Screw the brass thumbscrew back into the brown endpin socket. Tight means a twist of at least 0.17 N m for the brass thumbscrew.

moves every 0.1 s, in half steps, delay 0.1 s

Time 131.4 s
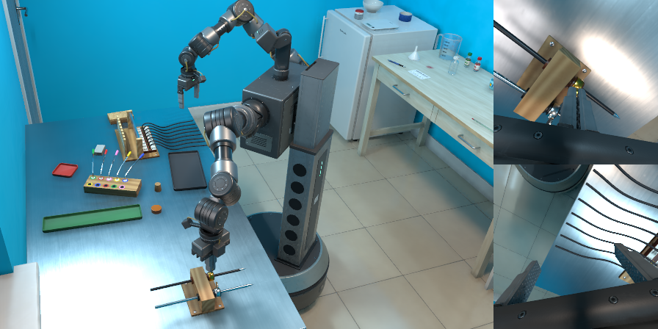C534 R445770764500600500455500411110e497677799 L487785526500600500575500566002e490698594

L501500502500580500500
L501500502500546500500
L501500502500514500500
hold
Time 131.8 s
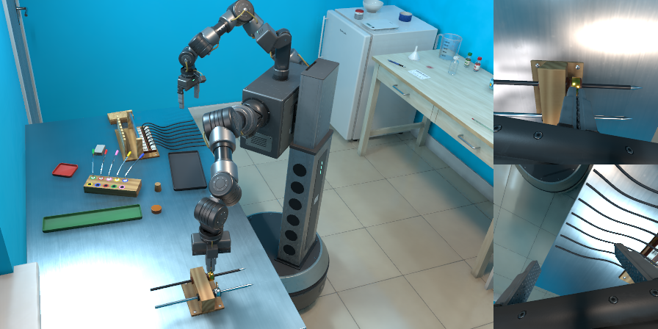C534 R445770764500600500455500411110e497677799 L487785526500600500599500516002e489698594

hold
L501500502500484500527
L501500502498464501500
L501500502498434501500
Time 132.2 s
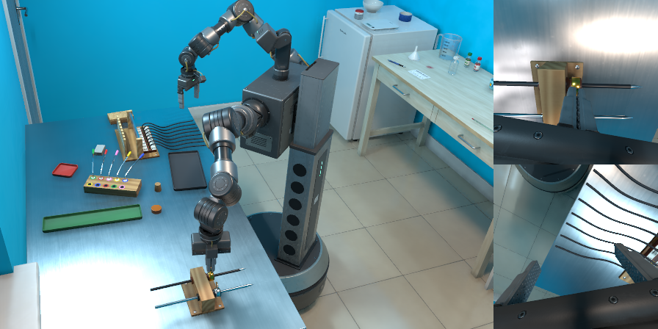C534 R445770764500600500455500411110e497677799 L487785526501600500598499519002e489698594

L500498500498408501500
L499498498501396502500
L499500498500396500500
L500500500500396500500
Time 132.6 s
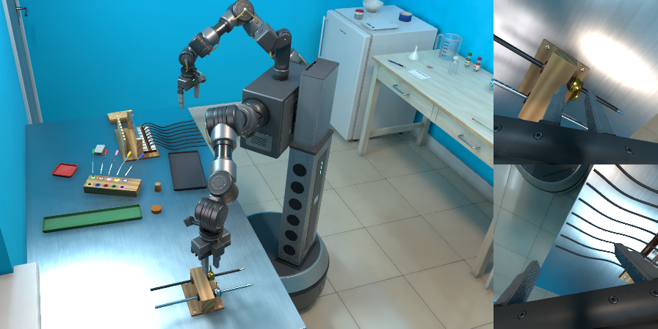C534 R445770764500600500455500411110e497677799 L487785526500600500569500572029e492696594

L500500500500396500500
L500498500500394500500
L502498499497394499500
L502500499499396498500
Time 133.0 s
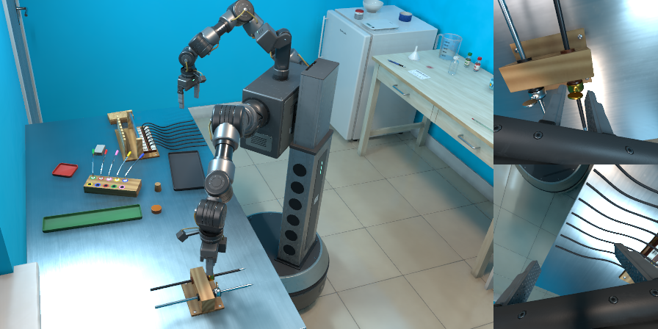C534 R445770764500600500455500411110e497677799 L487785526500600501496499600029e495695595

L500500500500396500500
L500500500500396500500
L501498502500396500500
L500498500500396500500
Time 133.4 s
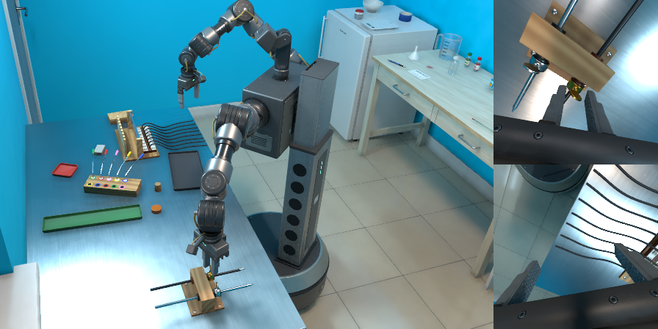C534 R445770764500600500455500411110e497677799 L487785526500600500426500567029e499695594

L500500500499398498500
L500502500499398498500
L500500500500396500500
L500498500500396500500
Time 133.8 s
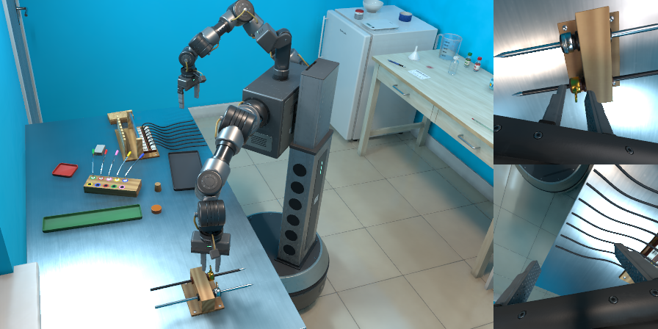C534 R445770764500600500455500411110e497677799 L487785526500600500400500494029e502697593

L500498500500396500500
L500500500500396500500
L501500502500396500500
L501500502500396500500
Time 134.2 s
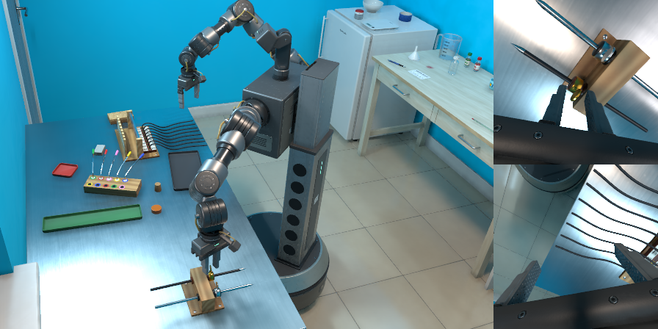C534 R445770764500600500455500411110e497677799 L487785526500600500434500425029e504701590

L500500500500396500500
L500500500500396500500
L500500500502396499500
L500500500502398499500e495514498
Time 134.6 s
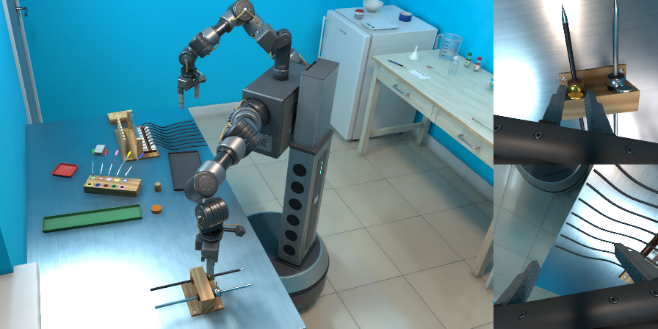C534 R445770764500600500455500411110e497677799 L487785526500600500508500400029e505706588

L501500502500396500500e500500500
L503498501500394500500e500498500
L500498500500400500471e498498501
L500500500500418500500e501496502
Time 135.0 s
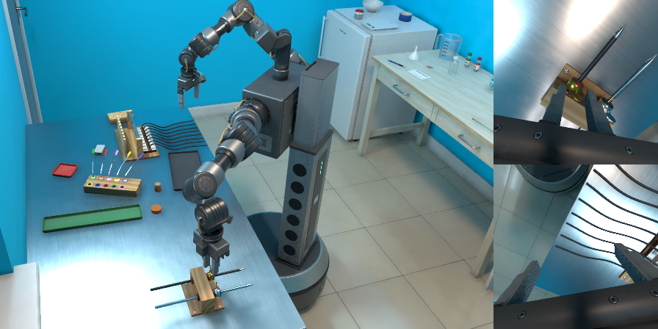C534 R445770764500600500455500411110e497677799 L487785526500600500577500436029e505708588

L500500500500448500500
L500500500500508500500
L500500500500566500500
L500500500500596500500
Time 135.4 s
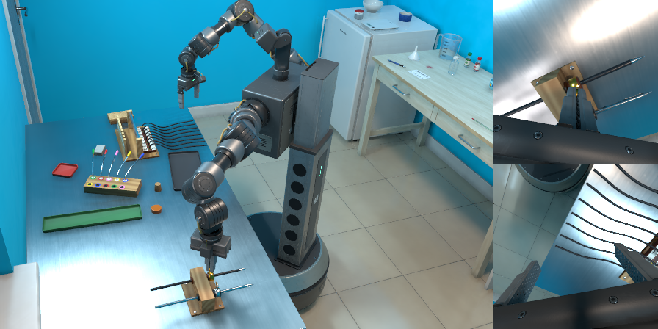C534 R445770764500600500455500411110e497677799 L487785526500600500594500465002e504708588

L500500500500604500500
L500500500500606500500
L500500500500608500500
L500500500500606500500
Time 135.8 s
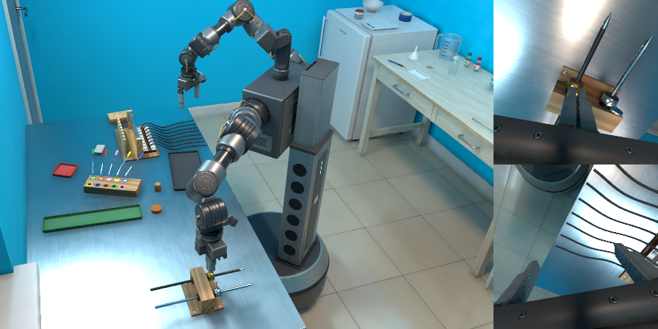C534 R445770764500600500455500411110e497677799 L487785526500600500543500410002e504703590

L500500500500606500500
L500500500500604500500
L501500502502604499500
L501500502502606499500
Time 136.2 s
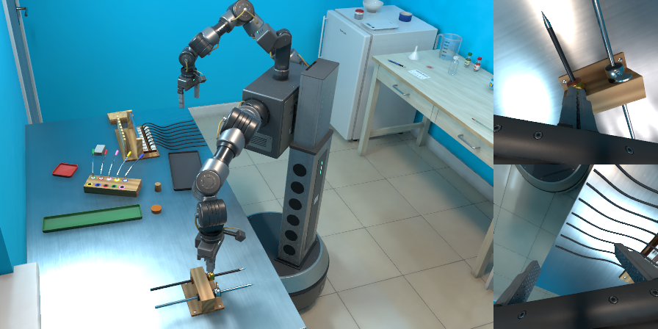C534 R445770764500600500455500411110e497677799 L487785526500600500465499406002e503698592

L501500502499606498500
L501500502499606498500
L501500502499606498500
L501500502499604498500
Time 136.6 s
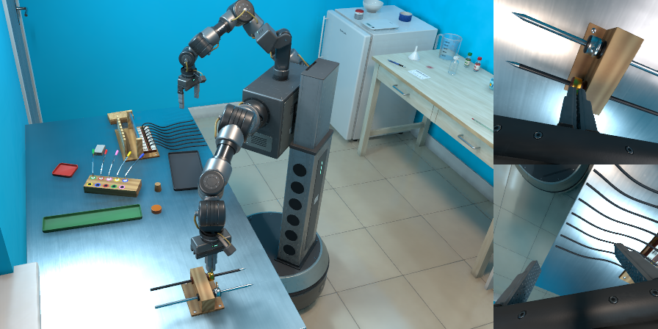C534 R445770764500600500455500411110e497677799 L487785526500600500408500461002e500695594

L501500502499604498500
L501500502499604498500
L501500502499606498500
L501500502500606500500
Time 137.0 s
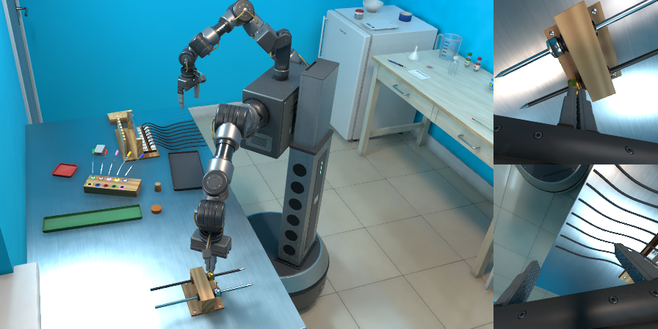C534 R445770764500600500455500411110e497677799 L487785526500600500408500539002e497694595

L501500502500608500500
L501500502499606498500
L501500502499604498500
L501500502500606500500
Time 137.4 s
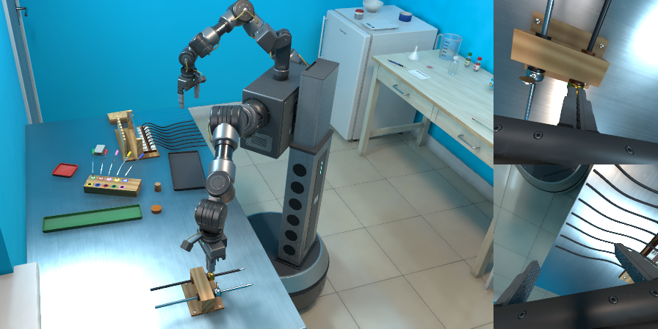C534 R445770764500600500455500411110e497677799 L487785526500600500464500593002e493695595

L501500502500606500500
L501500502500606500500
L501500502500606500500e496504499
L501500502500606500500
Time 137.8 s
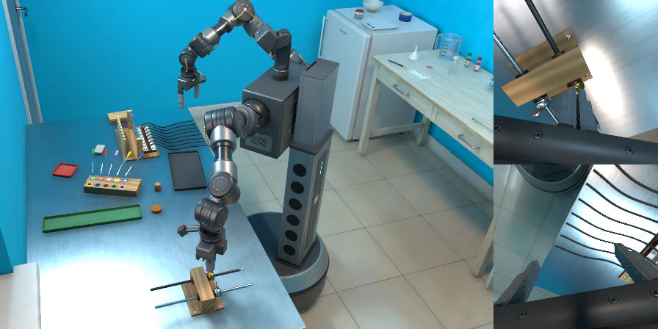C534 R445770764500600500455500411110e497677799 L487785526500600500542500591002e490698594

L501500502500604500500e498500501
L501500502500594500500
L501500502498580501500e496502499
L501500502500546500500
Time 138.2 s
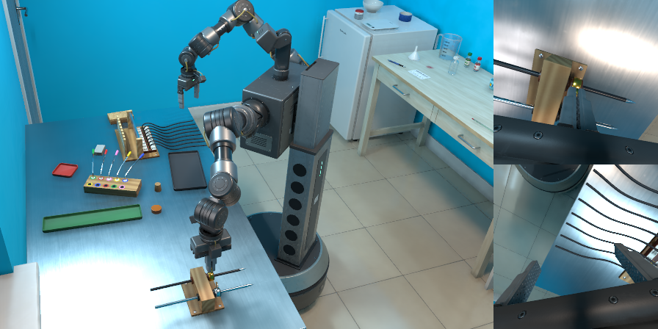C534 R445770764500600500455500411110e497677799 L487785526500600500593500536002e490698594

L501500502500516500500
hold
hold
L501500502500484500527
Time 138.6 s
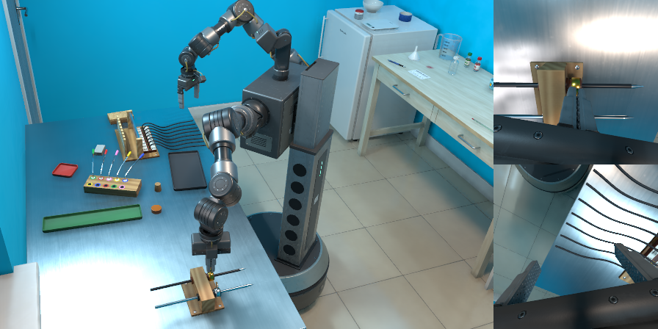C534 R445770764500600500455500411110e497677799 L487785526501600500599499515002e489699594

L501498502500464500500
L501498502498434501500
L499498498498406501500
L499500498500396500500
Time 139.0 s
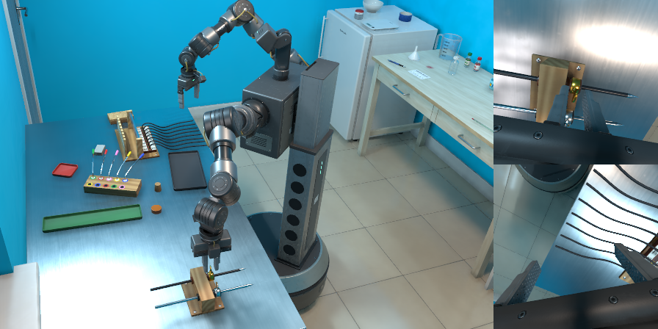C534 R445770764500600500455500411110e497677799 L487785526501600500591500540028e490697594

L500500500500394500500
L500498500498396501500
L500498500498396501500
L502498499500396500500
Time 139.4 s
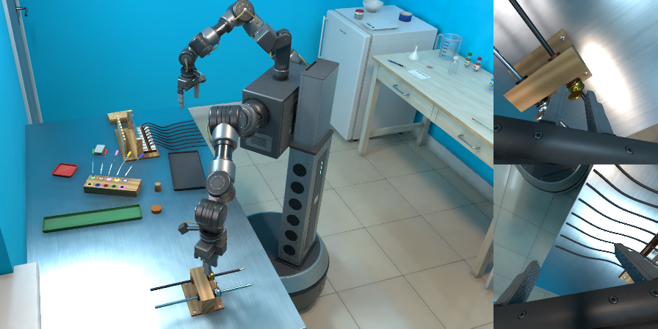C534 R445770764500600500455500411110e497677799 L487785526500600500535500594029e493695595

L502500499500398500500
L500500500500396500500
L500500500500394500500
L500498500500396500500
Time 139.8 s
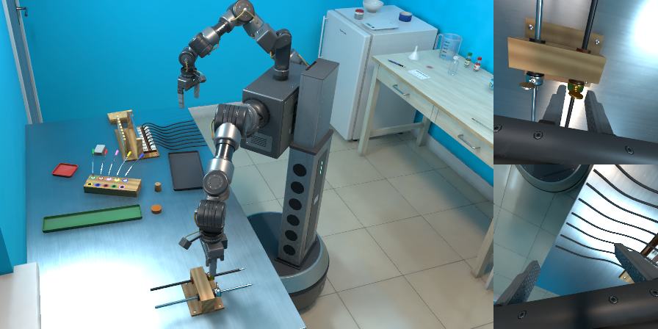C534 R445770764500600500455500411110e497677799 L487785526500600500458500591029e497695594

L500498500499396498500
L500500500499396498500
L500500500500396500500
L500500500500396500500
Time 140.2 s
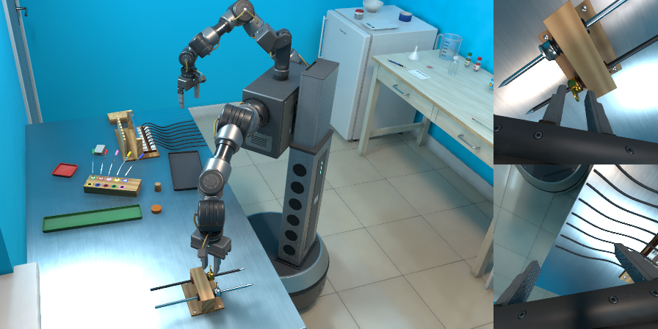C534 R445770764500600500455500411110e497677799 L487785526500600500406500533029e500696593

L500500500500398500500
L501500502500398500500
L501500502500396500500
L500500500500394500500
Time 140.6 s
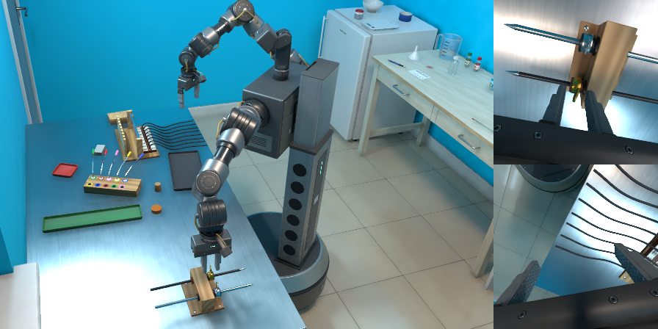C534 R445770764500600500455500411110e497677799 L487785526500600500410500456029e503699592

L500500500500396500500
L500498500500396500500
L500498500500396500500
L500500500502396499500
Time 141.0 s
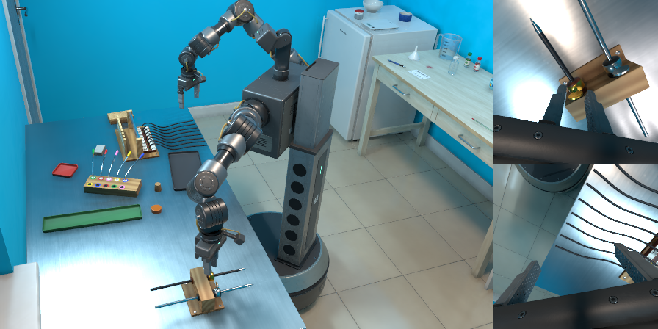C534 R445770764500600500455500411110e497677799 L487785526500600500469499405029e505704589

L501500502502396499500
L501500502500396500500e501510496
L501500502500396500500e500500500
L503498501500396500500e496498499
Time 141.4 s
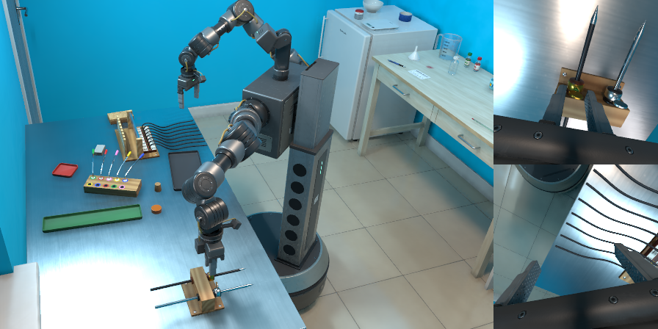C534 R445770764500600500455500411110e497677799 L487785526500600500546500411029e505708588

L500500500500400500471e498500501
L500500500500418500500
L500500500500446500500e500498500
L500500500500500500500
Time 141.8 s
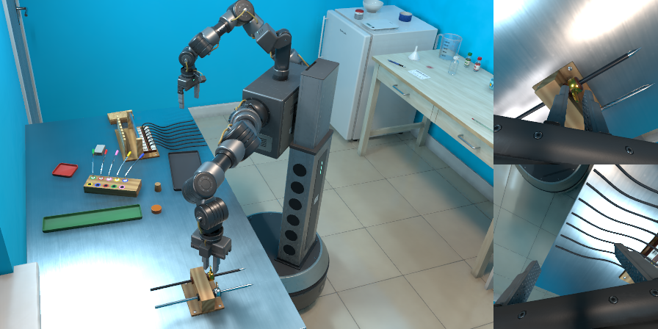C534 R445770764500600500455500411110e497677799 L487785526500600500593500464015e504709587

L501498502500554500500
L501500502500586500500
L501500502500602500500
L501500502500608500500
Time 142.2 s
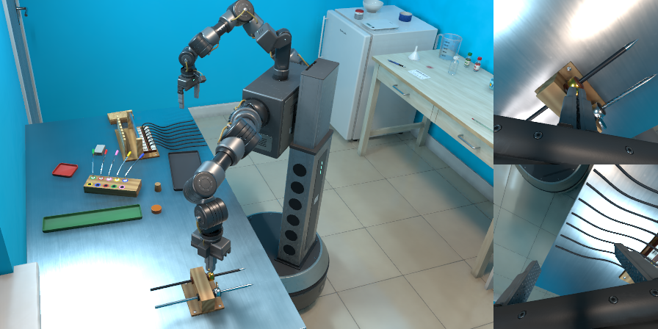C534 R445770764500600500455500411110e497677799 L487785526500600500580500440002e505705589

L501500502500608500500
L501500502502610499500
L501500502502610499500
L501500502502610499500
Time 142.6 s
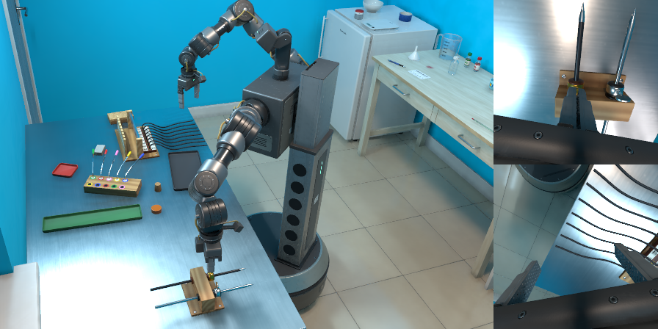C534 R445770764500600500455500411110e497677799 L487785526500600500511500401002e504700591

L501500502500608500500
L501500502499608498500
L501500502499608498500
L501500502501608497500
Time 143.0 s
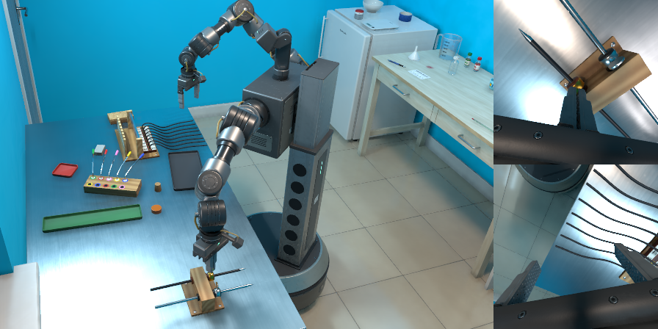C534 R445770764500600500455500411110e497677799 L487785526499600500435499424002e502697593

L501500502499608498500
L501500502499608498500
L501500502499602498500
L501500502499584498500
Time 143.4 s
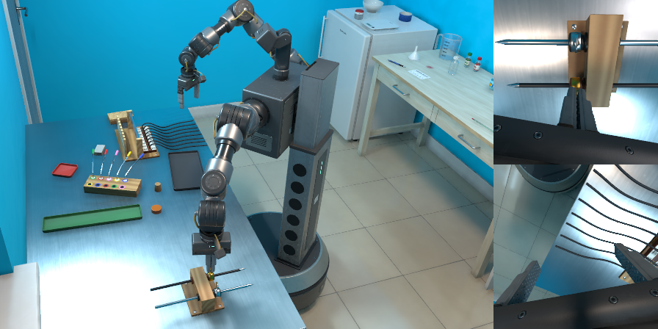C534 R445770764500600500455500411110e497677799 L487785526500600500400500496002e499695594

L501500502499562498500
L501500502500534500500
hold
hold
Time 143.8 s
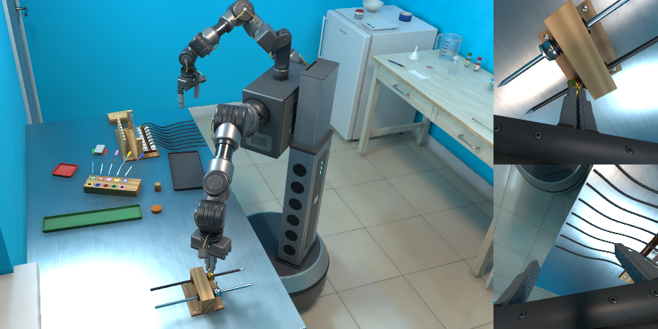C534 R445770764500600500455500411110e497677799 L487785526500600500409500543002e497694594

L501500502499528498506
L501500502499560498500
L501500502500580500500
L501500502500592500500
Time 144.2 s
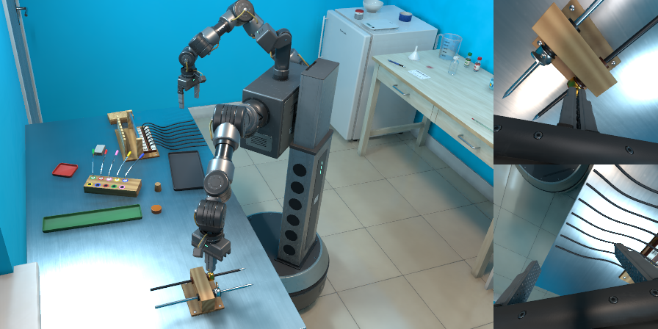C534 R445770764500600500455500411110e497677799 L487785526500600500421500562002e495694595

L501500502500598500500
L501500502500596500500
L501500502500598500500
L501500502500600500500
